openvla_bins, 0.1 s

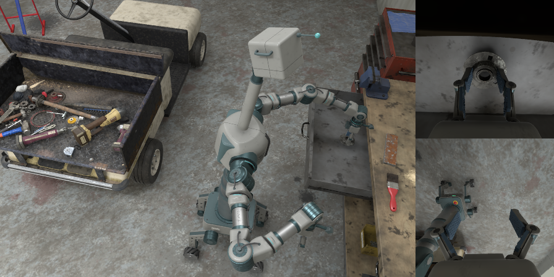R 403 430 1474, 0 65 76, -20 74 -64, 96. L 854 -2 2057, -1 65 76, -23 74 -63, 49. Base. Camera 1644, 0 -65 -76

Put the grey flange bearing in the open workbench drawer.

128 128 128 128 128 128 255 128 131 133 128 128 128 104 128 128 128
